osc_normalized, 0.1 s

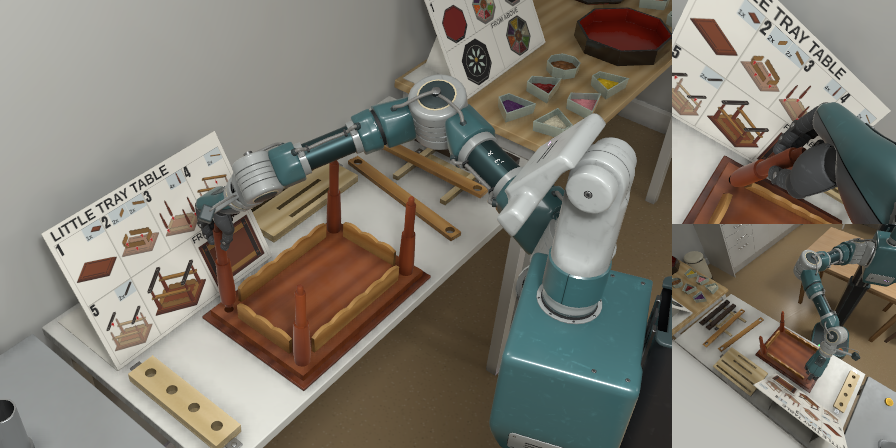R 686 -231 212, 0 0 -100, 94 -35 0, 13, tips 15 32 125, 21 59 126, 4 59 125, -10 40 66, -21 39 60. Base. Camera 66 808 1308, 26 -70 -66, -94 -35 1

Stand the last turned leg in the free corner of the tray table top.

[0.002, 0.002, -0.012, 0.000, 0.000, 0.000, 1.00, 0.000, 0.000, 0.000, 0.000, 0.000, 0.000, 0.000, 0.000, 0.000, 0.000, 0.000, 0.000, 0.000, 0.000, 0.000, 0.000, 0.000, 0.000]
